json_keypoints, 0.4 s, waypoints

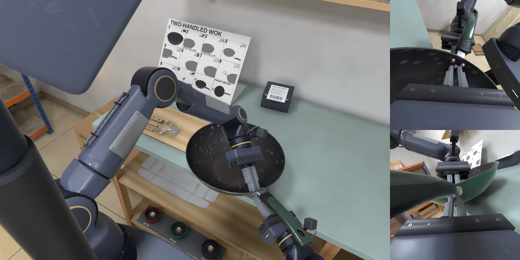R 425 -128 55, 55 84 7, 81 -51 -29, 7. L 445 -102 68, -57 -62 -54, -82 45 35, 8. Base. Camera -70 -199 746, 64 38 -67, 51 -86 0
{"right": {"points": [359.5, -228.1, 46.9, 414.0, -121.0, 58.8, 435.9, -134.7, 50.9]}, "left": {"points": [513.0, -27.4, 132.5, 433.2, -95.9, 73.0, 456.4, -108.7, 63.3]}, "base": [0.0, 0.0, 0.000]}

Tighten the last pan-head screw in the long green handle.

{"right": {"points": [361.9, -224.4, 48.6, 417.1, -117.8, 60.6, 437.0, -130.1, 53.4]}, "left": {"points": [502.2, -25.8, 131.7, 433.0, -99.1, 65.3, 453.5, -115.6, 67.4]}, "base": [0.0, 0.1, 0.000]}
